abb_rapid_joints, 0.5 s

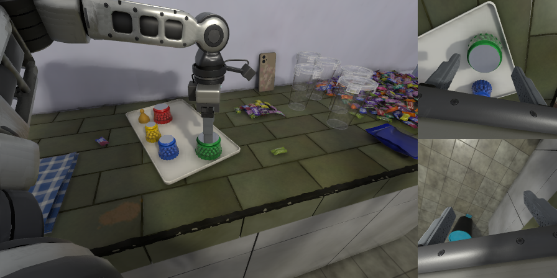R joints 1 126 18 96 129 -101 16, 341 -398 265, 0 0 -100, 0 100 0, 110. L joints 129 52 -127 103 111 -81 163, 437 271 90, 0 0 -100, -85 -52 0, 83. Torso joints 240. Base. Head 34 38. Camera 111 49 356, 65 45 -61, 57 -83 0
T_ROB_R: MoveAbsJ [0.6,126.0,18.2,96.0,128.6,-101.5,15.8], vmax, fine, tool0;
T_ROB_R: g_MoveTo 110.0;
T_ROB_L: MoveAbsJ [128.6,51.9,-126.7,102.7,111.3,-80.9,162.9], vmax, fine, tool0;
T_ROB_L: g_MoveTo 83.0;
Set_torso [239.7];
Set_base [0.0,0.0,0.0];
Set_head [34.4,37.7];

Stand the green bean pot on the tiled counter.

T_ROB_R: MoveAbsJ [0.7,125.7,18.0,96.0,128.4,-101.6,15.6], vmax, fine, tool0;
T_ROB_L: MoveAbsJ [128.4,52.3,-127.2,102.4,111.1,-80.7,165.5], vmax, fine, tool0;
Set_head [34.3,37.7];
